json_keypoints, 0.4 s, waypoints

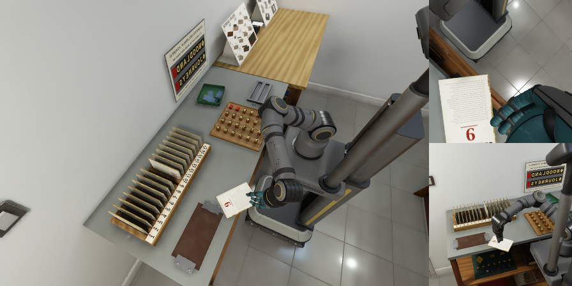R 224 392 142, 83 -4 -56, -56 3 -83, 21, tips 13 23 104, 18 56 106, 3 57 105. Base. Camera 204 699 887, 28 -52 -81, -90 -43 -4
{"arm": {"points": [125.3, 396.8, 209.8, 236.0, 391.4, 159.5, 212.8, 392.5, 125.3], "thumb": [12.7, 22.6, 104.4], "index": [18.2, 56.1, 105.6], "middle": [3.5, 56.9, 104.9]}, "base": [0.0, 0.0, 0.000]}

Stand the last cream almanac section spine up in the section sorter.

{"arm": {"points": [111.0, 369.1, 72.1, 220.7, 405.3, 33.8, 202.4, 399.2, -2.4], "thumb": [12.7, 22.3, 104.4], "index": [18.1, 56.1, 105.6], "middle": [3.5, 56.1, 105.0]}, "base": [0.0, -0.2, 0.000]}
